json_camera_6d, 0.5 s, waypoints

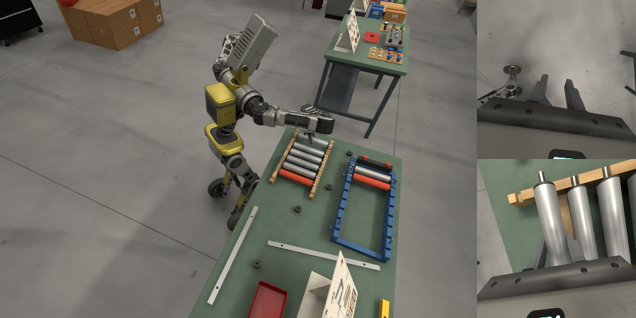R 447 -116 1585, 31 75 58, -46 65 -60, 37. L 117 -769 2040, -1 67 74, 91 -30 29, 34. Base. Camera 1155, 2 -67 -74
{"right": {"position": [0.447, -0.116, 1.585], "rotation": [0.834, 0.076, -0.547, -0.456, 0.653, -0.604], "gripper": 0.037}, "left": {"position": [0.117, -0.769, 2.040], "rotation": [-0.415, -0.682, 0.602, 0.910, -0.300, 0.287], "gripper": 0.034}, "base": [0.000, 0.000, 0.000]}

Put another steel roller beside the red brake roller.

{"right": {"position": [0.489, -0.122, 1.486], "rotation": [0.837, 0.072, -0.543, -0.450, 0.657, -0.606], "gripper": 0.001}, "left": {"position": [0.117, -0.769, 2.040], "rotation": [-0.415, -0.682, 0.602, 0.910, -0.300, 0.287], "gripper": 0.034}, "base": [0.000, 0.000, 0.000]}
